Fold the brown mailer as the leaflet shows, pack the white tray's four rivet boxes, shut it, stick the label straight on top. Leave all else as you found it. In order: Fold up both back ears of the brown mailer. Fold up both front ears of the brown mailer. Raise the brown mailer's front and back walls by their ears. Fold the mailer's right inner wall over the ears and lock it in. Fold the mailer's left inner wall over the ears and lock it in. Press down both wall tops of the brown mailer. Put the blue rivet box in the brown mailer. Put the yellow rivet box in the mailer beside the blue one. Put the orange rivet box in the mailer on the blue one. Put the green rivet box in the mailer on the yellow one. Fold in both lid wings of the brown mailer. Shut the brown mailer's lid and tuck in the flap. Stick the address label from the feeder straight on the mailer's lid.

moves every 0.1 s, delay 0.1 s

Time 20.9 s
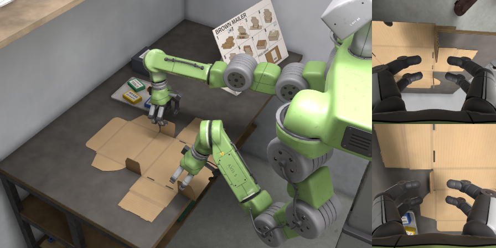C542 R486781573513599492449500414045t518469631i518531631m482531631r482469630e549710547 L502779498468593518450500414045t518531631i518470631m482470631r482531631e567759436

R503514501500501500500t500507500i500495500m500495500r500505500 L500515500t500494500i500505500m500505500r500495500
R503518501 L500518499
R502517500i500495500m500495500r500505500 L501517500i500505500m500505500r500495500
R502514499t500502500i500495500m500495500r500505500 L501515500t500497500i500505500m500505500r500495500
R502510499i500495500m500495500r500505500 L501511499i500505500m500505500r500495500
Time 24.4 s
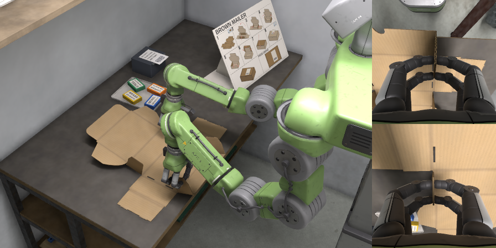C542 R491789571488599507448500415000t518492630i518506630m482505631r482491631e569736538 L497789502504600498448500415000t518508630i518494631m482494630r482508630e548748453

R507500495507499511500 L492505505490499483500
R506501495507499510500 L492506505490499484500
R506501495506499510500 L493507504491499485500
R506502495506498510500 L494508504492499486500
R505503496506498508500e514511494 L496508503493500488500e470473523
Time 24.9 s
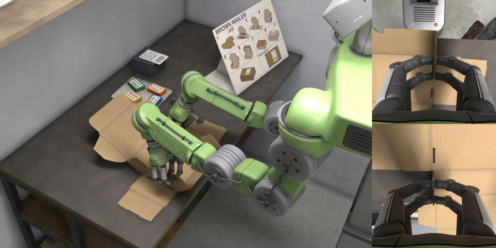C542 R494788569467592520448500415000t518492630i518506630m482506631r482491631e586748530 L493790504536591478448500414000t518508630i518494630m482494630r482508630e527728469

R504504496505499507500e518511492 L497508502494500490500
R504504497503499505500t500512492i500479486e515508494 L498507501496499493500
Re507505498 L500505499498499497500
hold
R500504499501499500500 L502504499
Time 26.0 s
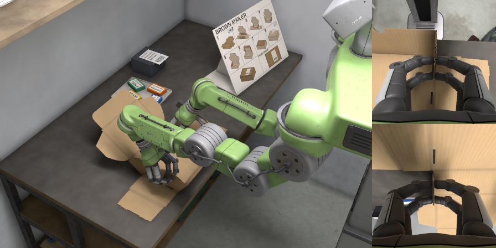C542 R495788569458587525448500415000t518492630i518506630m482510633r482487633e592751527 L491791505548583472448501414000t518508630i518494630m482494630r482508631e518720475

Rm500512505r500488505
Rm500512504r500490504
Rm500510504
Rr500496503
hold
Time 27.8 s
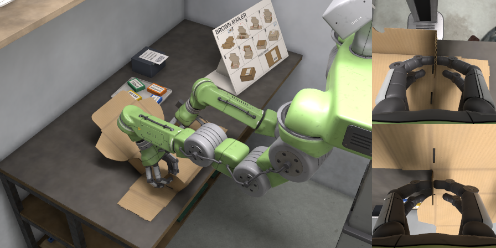C542 R495788569458587525448500414000t518491630i518505630m482526641r482473640e592751527 L491791505548583472448501414000t518509630i518495630m482474640r482527640e518720475

hold
hold
R503505498499500499500 L498504502503500506500
R505506497499500498500 L495505504507500512500
R506508497498499496500 L495505504508499514500
R506509496498499495500 L495505503507499514500e519521486
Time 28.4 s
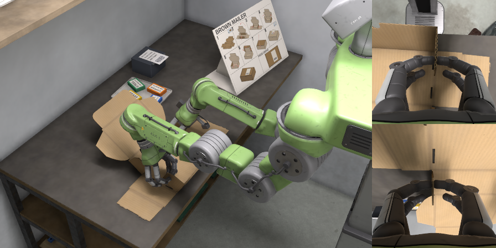C542 R496788568459588524448500414000t518491630i518505630m482526641r482473640e592751527 L489792506539589477448501415000t518509629i518495630m482474640r482527640e522724473

R507510496497499494500 L494505504508500514500e519520486
R507512495496500494500 L495506505508500514500
R507514495496500493500 L495506504508499514500
R508516495496499493500 L496506504508499513500
R508518495496499493500 L496505504508499513500
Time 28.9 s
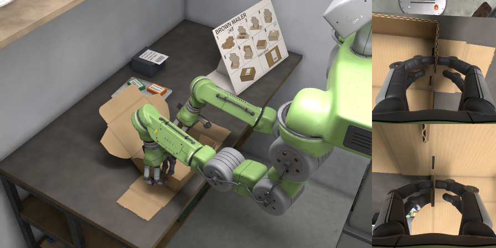C542 R499790566469593519448500414000t518491629i518506631m482526641r482473640e590749528 L485793509515599492448500414000t518509629i518495630m482474640r482527640e534737464

R507518496496499493500 L497504504508499513500
R505517496496499493500 L498504503508500513500
R505516496496500493500 L499504502507500513500
R505515496496500494500 L500502501507499513500
R504513497497500495500 L500501501508499513500
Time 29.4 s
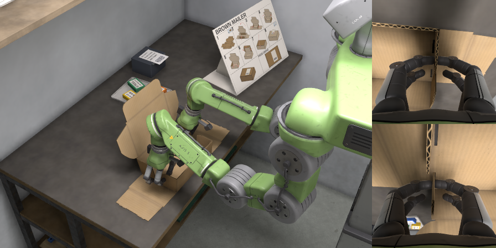C542 R503796564479597512448500414000t518492629i518506631m482526641r482473640e587747530 L483794510493600505448500414000t518509629i518495630m482474640r482527640e543746456

R503511497 L501500500508500513500
R502509498 L501500500506500511500
L501501500504500507500
hold
L501502501
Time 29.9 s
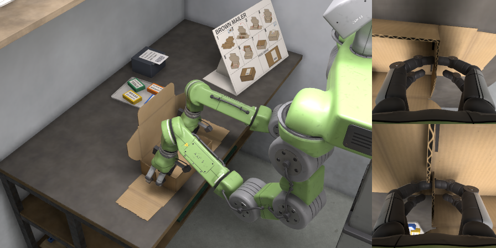C542 R503798564482598511448500415000t518492629i518506632m482526641r482473640e586747530 L482793510479597513448500415000t518509629i518495630m482474640r482527640e550751451

hold
hold
Lm500506502r500494502
hold
Lm500512496r500488496
Lm500512495r500488495
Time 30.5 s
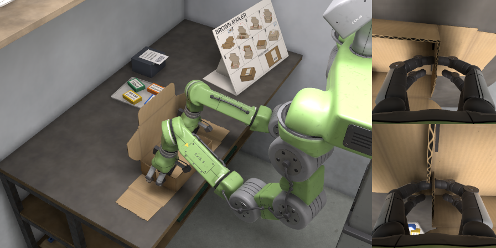C542 R503798564482598511448500415000t518492629i518506632m482526641r482473640e586747530 L482793510479597513448500415000t518509629i518495630m482477642r482524642e550751451

Lm500512495r500488495
Lm500512494r500488494
Lm500511494r500489494
Lm500511494r500489494
Lm500511493r500489493
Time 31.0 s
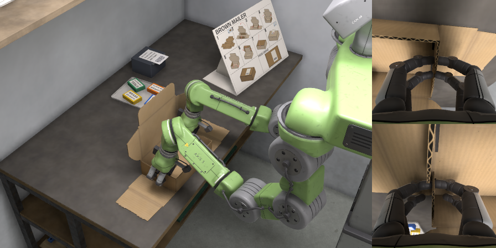C542 R503798564482598511448500415000t518492629i518506631m482526641r482473640e586747530 L482793510479597513448500415000t518509629i518495631m482493635r482508635e550751451

hold
hold
R501503498t500507497i500489493
R501501498t500500499i500499500
R500499499t500499500i500501500m500501502r500499502
R500494499t500498500i500502500m500502503r500498503
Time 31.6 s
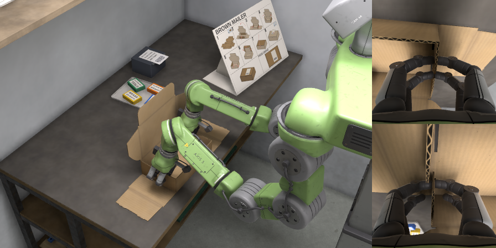C542 R503798563482598511448500414000t518491629i518506632m482526641r482473640e587747530 L482793510479597513448500415000t518509629i518495631m482493634r482507634e550751451

R500486500t500498500i500502500m500502505r500498505
R500479500t500497501i500503500m500502505r500498505
R501472499t500486501i500512499m500513504r500488504
R502467500499499499500t500482502i500517499m500515502r500486502
R509468507496499498500t500484501i500519499m500513500r500488500
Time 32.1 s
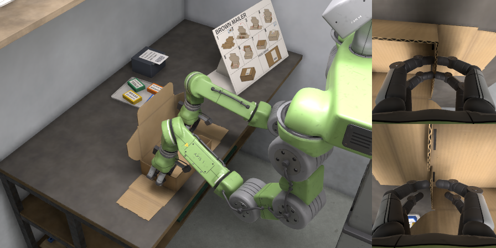C542 R503788563482598511449500414016t518481631i518514631m482535647r482465647e586745530 L482793511479597513448500415000t518508630i518495631m482493634r482507634e550751451

R519474515491500498500i500514499
R528486521487499497500i500508500m500502499r500498499
R533497526485499496500t500499499m500499498r500501498
R534506530484499497500m500498496r500502496
R531512531484499499500m500497495r500503495e507497525
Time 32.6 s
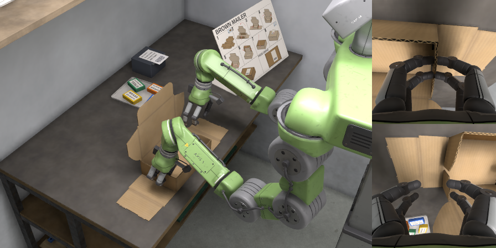C542 R518780574486598487450482415045t518470631i518531631m482542645r482458645e588737539 L482793511479597513448500415000t518508630i518495631m482493634r482507634e550751451

R526517529486499502500t500502498m500497495r500503495e506502524
R520520526489499504500t500500501m500496494r500504494e506506520 Le501501500
R514518521492500504500t500499501m500496494r500504494
R511514515495500503500t500499501m500496494r500504494
R506507508498500502500t500501498m500496494r500504494
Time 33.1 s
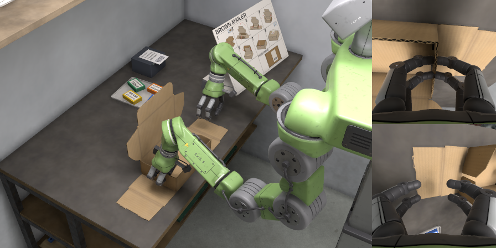C542 R528789587481593468453463420045t518469631i518531631m482536636r482465636e591739550 L482793511479597513448500415000t518508630i518495631m482493634r482507634e550751451

R502502502t500500499m500496494r500504494
Rt500499500m500497496r500503496
hold
hold
hold
R500499499
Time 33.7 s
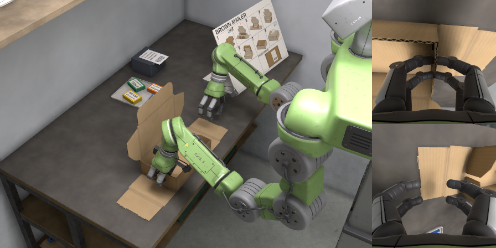C542 R528790588481593468453463420046t518469631i518531631m482531631r482469630e591739550 L482793511479597513448500414000t518508630i518495631m482493634r482507634e550751451

R499499499
hold
hold
hold
R505508497496503502500 L500500499506499497500
R509517496493505504500 L500498498511499494500
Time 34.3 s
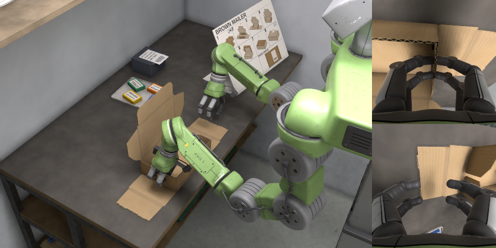C542 R528790588480593468453462421046t518469631i518531631m482531631r482469630e591739550 L482793511479597514448501414000t518508630i518495631m482493634r482507634e550751451

R508518497494503504500 L500497498514500493500
R504512499496501503500 L500495498514500492500
R501507499 L499495498512500493500
R500504498 L499497498510500495500
R499501497500500500500 L500498499506500497500
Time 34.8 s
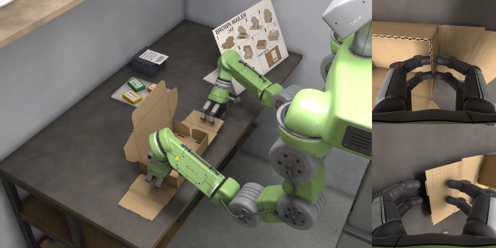C542 R530798587474588461452453426046t518469631i518531631m482531631r482469630e594742550 L482792511492593535451527417000t518508630i518494631m482493634r482508634e549751447

R499500495
R497499493499500500500
R495499490498500501500
R493497487498500502500 L500499499500500500500
R492495486498500502500 L500500499499500501500
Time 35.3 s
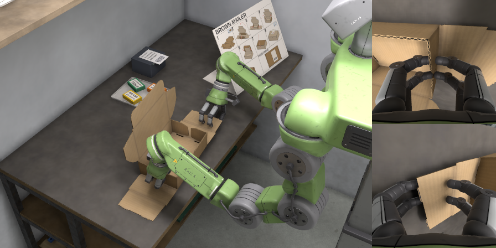C542 R528798583474587459452451427046t518469631i518531631m482531631r482469630e594743549 L482792511494592538451530418000t518508630i518494631m482493634r482508634e549751446

R493491488497500502500 L501500500496500503500
R494487488496500502500 L502501500493500505500
R493483487496500502500 L502502500491500507500
R491481485497500503500 L502503501489500507500
R489481482497500503500 L501503501488500508500
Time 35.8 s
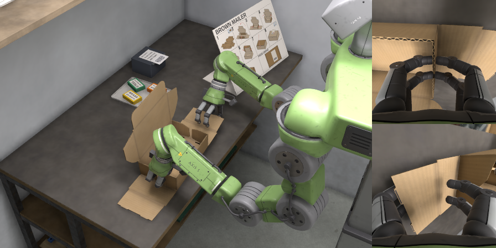C542 R523791576470584454454446430046t518469631i518531631m482531631r482469630e594741547 L482793511486596526449515415000t518508630i518495631m482493634r482507634e550751447

R488483480497500502500 L501503500489500508500
R487484479i500497499m500497499r500503499 L501502500494500505500
R488485479498500501500t500504500i500493498m500494498r500507498
R489484481t500506499i500490496m500491497r500510497
R489484481i500493497m500494498r500507498
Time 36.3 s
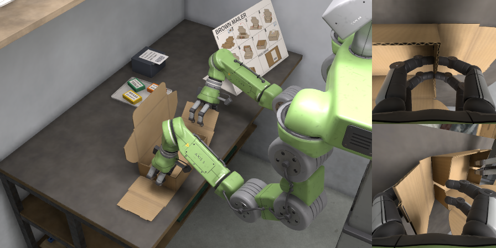C542 R517783566468581451455442432041t518469631i518527630m482527629r482471629e593739544 L482793511478596514448500414000t518509630i518495631m482493634r482507633e551751450

R487485479t500505499i500495500m500495500r500505500
R486487478501500499500t500502499i500499501m500498501r500502501
R486489476502500499500i500500502m500500501
R485492475502500499500t500498500i500507502m500506502r500495502
R486495476502500499500t500495501i500510502m500509502r500492502
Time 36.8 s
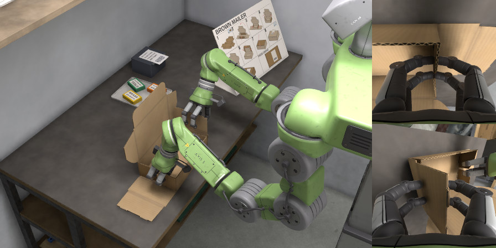C542 R510776555469583453454444431032t518473630i518521629m482522629r482477629e591737540 L482793511478596514448501414000t518509630i518495631m482493634r482507633e550751450

R487497478502500499500t500495501
R488502480501500499500r500494500 L502501500
R489506481501500499500
R492509486t500503501r500499500
R497509494t500503501r500501500
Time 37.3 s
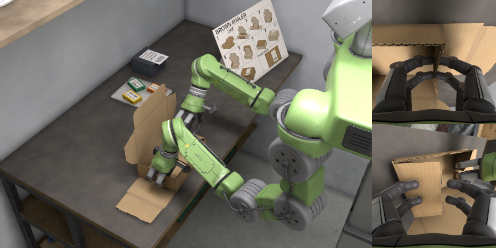C542 R502777544472585456453447429047t518467630i518531631m482531631r482468631e587737535 L482793510478596514448500414000t518509630i518495631m482493634r482508634e551751450

R510500513e503504505 Le500500500
R522490531
R528488543
R531492547
R532496548
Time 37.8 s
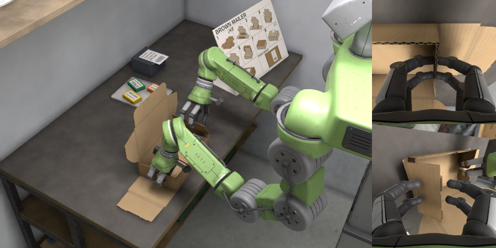C542 R511774558471585455453447429045t518469631i518531631m482531631r482469631e589736539 L482793511477596514448500414000t518509630i518495631m482494633r482508633e551751450

R531498547
R530500546502500499500
R528501541504500498500
R518501525503500498500t500500499
R507501508
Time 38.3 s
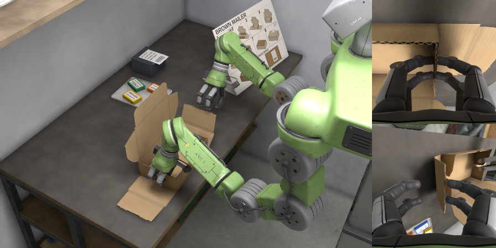C542 R527774581472586458453449428046t518469631i518531631m482531631r482469631e593732549 L482793511477596514448500414000t518509630i518495631m482494633r482508633e551751450

R501500500
hold
hold
hold
R500505515504497497500
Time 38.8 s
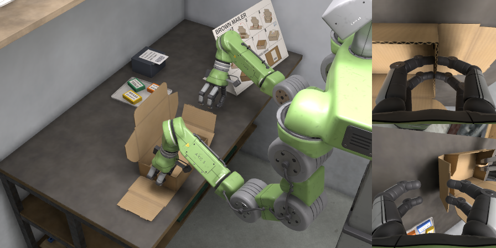C542 R527774582473587458452450428045t518469630i518531631m482531631r482469631e593732550 L482793511478596514448500414000t518509630i518495631m482494633r482508633e551751450

R501511530508495495500
R503519527505496497500
R504527515500499500500
R500528499495500504500
R494524486491500506500
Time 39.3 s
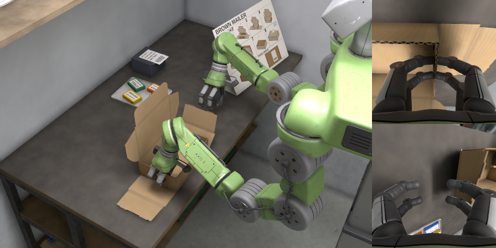C542 R528785592477588459455453424046t518469630i518531631m482531631r482469631e590735556 L482793511478596514448500414000t518509630i518495631m482494633r482508633e551751450

R489517477490500507500
R485509472490501506500
R483500468491501506500e499509491 Le499499500
R482493466492500505500e499506489
R482489466495500503500e498504488 Le498503502
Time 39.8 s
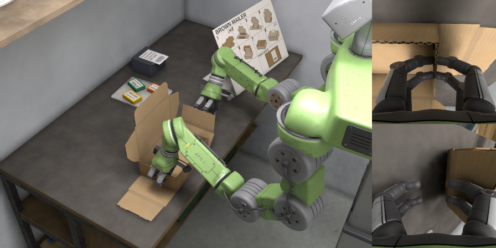C542 R520789579468577445461437433045t518469630i518531631m482531631r482469631e590739554 L482793511478596514448500414000t518509630i518495631m482494633r482508633e551751450

R482489467497500502500 L500501499500500500500
R483491469
R485492473
R487494477501500499500 L501501499
R489496479504500498500
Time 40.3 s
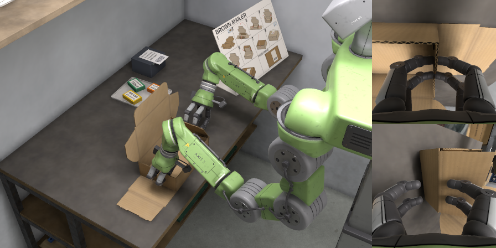C542 R510784562467575443462434435045t518469630i518531631m482530631r482469631e588740546 L482793511478596514449500414000t518509630i518495631m482494633r482508633e551751450

R490497481507500496500
R491500483511500494500m500501500
R494506488514500492500
R497511492515500491500
R500513496516500492500m500502501
